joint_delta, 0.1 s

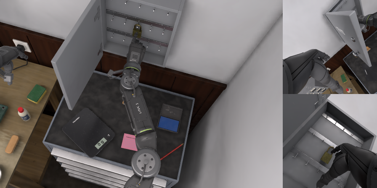R joints 95 13 -95 46 8 -27 95, 835 -82 425, 78 15 -60, 61 -3 79, 61, tips 12 -11 103, 13 89 104, 5 36 63, -8 34 56, -18 32 50. L joints 159 36 -131 84 119 -73 35, 525 219 575, 0 0 -100, -100 0 0, 81, tips 13 10 103, 18 -89 104, 3 -89 105, -11 -90 102, -24 -88 86. Torso joints 923. Camera 170 -210 1351, 45 4 -89, 26 -96 9

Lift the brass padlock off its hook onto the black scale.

R491422496333520588475500t500501501i501500500m500500500r500500500l500500500 L501501500501500499501500
